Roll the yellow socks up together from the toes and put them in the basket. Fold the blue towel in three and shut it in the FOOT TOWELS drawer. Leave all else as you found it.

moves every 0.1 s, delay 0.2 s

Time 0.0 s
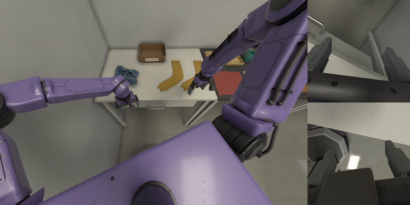C561 R570643349500600500591500541094e566515307 L463644318500600500409500459094e406549271 E475561

hold
B500500498
B500500492
B500500482
B500500473
R502500500 B500500465
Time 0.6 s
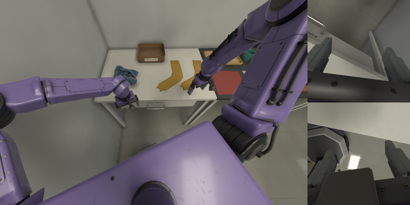C561 R570643349500600500591500541094e566515307 L463644318500600500409500459094e406549270 E475561

B500500457
R501500499 L501500500 B500500449
B500500443
B500500437
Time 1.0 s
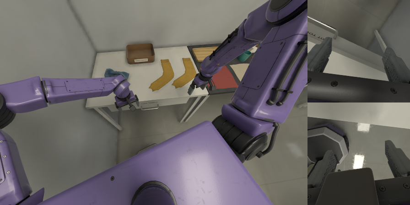C561 R571643349500600500591500541094e566515307 L463644318500600500409500459094e406549271 E475561

B500500432
R501500500 L501500500 B500500427
B500500424
B500500421
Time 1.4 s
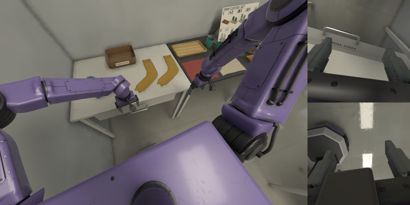C561 R571643348500600500591500541094e566515307 L463644318500600500409500459094e406549271 E475561

B500500418
B500500417
B500500417
B500500418
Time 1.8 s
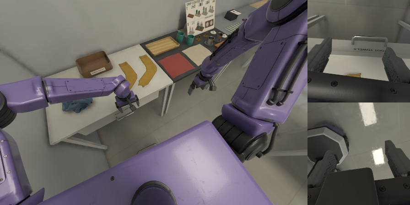C561 R571643348500600500591500541094e564515309 L463644318500600500409500459094e405549268 E475561

R500499499 B500500419
B500500422
B500500426
B500500431
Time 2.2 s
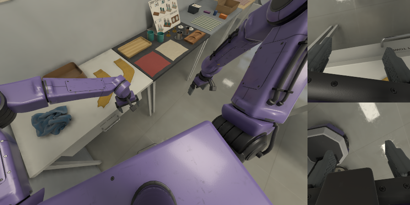C561 R571643348500600500591500541094e564515309 L463644318500600500409500459094e405549268 E475561

B500500436
R499500500 B500500442
B500500449
B500500456
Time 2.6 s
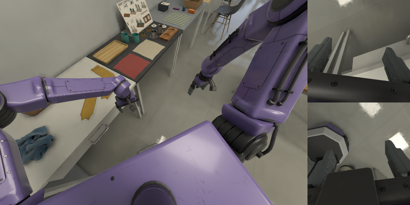C561 R571643348500600500591500541094e564515308 L463644318500600500409500459094e405549269 E475561

B500500464
B500500472
R499500500 L499499499 B500500481
B500500490
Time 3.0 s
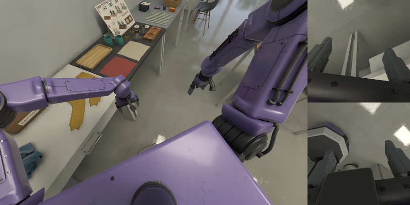C561 R571643348500600500591500541094e566515307 L463644318500600500409500459094e406549271 E475561

R498499501 L498500499 B502500500
R498499500 B511500512
B524501527
R497501503 B536501541
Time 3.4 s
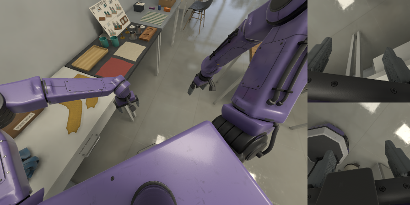C561 R570643349500600500591500541094e566515307 L462644318500600500409500459094e406549271 E475561

B547502552
L496502503 B555503562
R497500501 B561504569
B563504570
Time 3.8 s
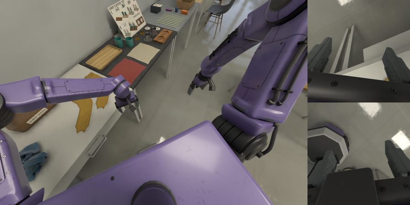C561 R570643349500600500591500541094e569515303 L462644318500600500409500459094e408549270 E475561

B563504569
B560504566
B554503560
B545503549
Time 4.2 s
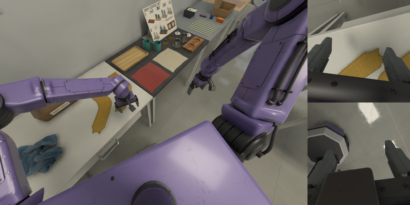C561 R570643349500600500591500541094e566515307 L462644318500600500409500459094e406549270 E475561

B534502538
R502498497 L502498497 B521501523
B509501508
R505499496
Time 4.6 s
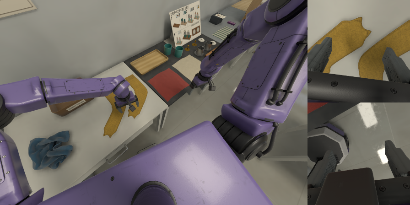C562 R570643348500600499591500541094e568515304 L463645317500600500409500459094e407549269 E475561

L503498498
R501500499
hold
hold
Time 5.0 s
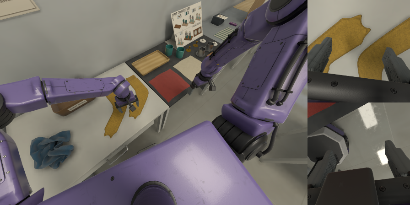C561 R570643349500600500591500541094e565515308 L462644318500600500409500459094e405549271 E475561

L500500500
hold
hold
hold
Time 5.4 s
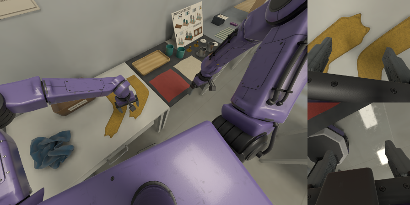C561 R570643349500600500591500541094e566515307 L463644318500600500409500459094e406549271 E475561

hold
B500500500 E502500
E518499
E547496
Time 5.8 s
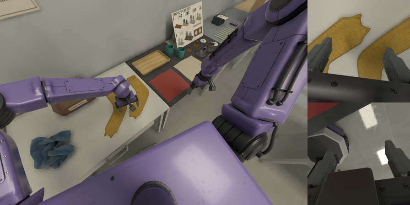C561 R570643349500600500591500541094e566515307 L463644318500600500409500459094e406549271 E475561

E581494
E608492
E619491
E613491
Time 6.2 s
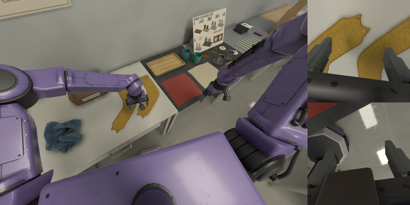C560 R594644330500600500598500521094e581516291 L482644323500600500402500479094e416549290 E488560

E589493
E554496
hold
hold
